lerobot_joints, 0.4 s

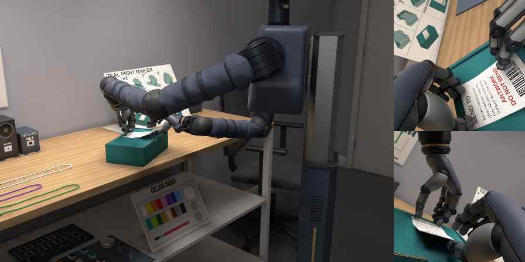R joints 9 6 -55 104 -73 -75 82, 516 -35 961, 77 -16 -62, 57 -27 77, 16, tips 15 30 124, 20 62 126, 4 61 125, -12 62 122, -28 63 110. L joints 64 8 -59 55 82 -71 -52, 615 -25 948, 0 0 -100, -6 100 0, 35, tips 15 -22 124, 21 -72 125, 4 -72 125, -13 -73 122, -27 -75 109. Torso joints 766. Base. Camera -120 1450 1418, 28 -92 -28, -96 -29 -1
{"right_j1.pos": 9.0, "right_j2.pos": 6.3, "right_j3.pos": -54.7, "right_j4.pos": 104.4, "right_j5.pos": -72.9, "right_j6.pos": -74.8, "right_j7.pos": 81.6, "right_grip.pos": 17, "right_thumb_x.pos": 15.4, "right_thumb_y.pos": 30.3, "right_thumb_z.pos": 124.1, "right_index_x.pos": 20.5, "right_index_y.pos": 61.7, "right_index_z.pos": 126.0, "right_middle_x.pos": 4.1, "right_middle_y.pos": 61.3, "right_middle_z.pos": 125.2, "right_ring_x.pos": -12.2, "right_ring_y.pos": 61.8, "right_ring_z.pos": 121.5, "right_little_x.pos": -28.0, "right_little_y.pos": 63.5, "right_little_z.pos": 109.5, "left_j1.pos": 63.6, "left_j2.pos": 8.4, "left_j3.pos": -58.7, "left_j4.pos": 55.0, "left_j5.pos": 81.8, "left_j6.pos": -71.1, "left_j7.pos": -52.3, "left_grip.pos": 37, "left_thumb_x.pos": 14.5, "left_thumb_y.pos": -21.9, "left_thumb_z.pos": 124.2, "left_index_x.pos": 21.1, "left_index_y.pos": -72.2, "left_index_z.pos": 125.0, "left_middle_x.pos": 3.7, "left_middle_y.pos": -72.4, "left_middle_z.pos": 124.9, "left_ring_x.pos": -12.8, "left_ring_y.pos": -72.7, "left_ring_z.pos": 122.0, "left_little_x.pos": -27.5, "left_little_y.pos": -74.9, "left_little_z.pos": 109.3, "t1.pos": 765.8, "forward.pos": 0.0, "left.pos": 0.0, "turn_left.pos": 0.0}

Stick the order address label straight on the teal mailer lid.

{"right_j1.pos": 9.2, "right_j2.pos": 6.3, "right_j3.pos": -54.6, "right_j4.pos": 104.0, "right_j5.pos": -72.7, "right_j6.pos": -74.6, "right_j7.pos": 81.9, "right_grip.pos": 15, "right_thumb_x.pos": 15.3, "right_thumb_y.pos": 32.3, "right_thumb_z.pos": 124.1, "right_index_x.pos": 20.5, "right_index_y.pos": 61.5, "right_index_z.pos": 125.9, "right_middle_x.pos": 4.1, "right_middle_y.pos": 61.3, "right_middle_z.pos": 125.5, "right_ring_x.pos": -12.1, "right_ring_y.pos": 61.5, "right_ring_z.pos": 121.8, "right_little_x.pos": -27.9, "right_little_y.pos": 63.6, "right_little_z.pos": 109.5, "left_j1.pos": 61.6, "left_j2.pos": 11.8, "left_j3.pos": -60.9, "left_j4.pos": 62.8, "left_j5.pos": 81.6, "left_j6.pos": -69.7, "left_j7.pos": -47.8, "left_grip.pos": 38, "left_thumb_x.pos": 15.5, "left_thumb_y.pos": -21.3, "left_thumb_z.pos": 124.8, "left_index_x.pos": 21.2, "left_index_y.pos": -72.6, "left_index_z.pos": 125.4, "left_middle_x.pos": 3.8, "left_middle_y.pos": -72.9, "left_middle_z.pos": 125.3, "left_ring_x.pos": -12.9, "left_ring_y.pos": -73.4, "left_ring_z.pos": 121.9, "left_little_x.pos": -27.4, "left_little_y.pos": -74.7, "left_little_z.pos": 109.3, "t1.pos": 766.2, "forward.pos": 0.0, "left.pos": 0.0, "turn_left.pos": 0.0}
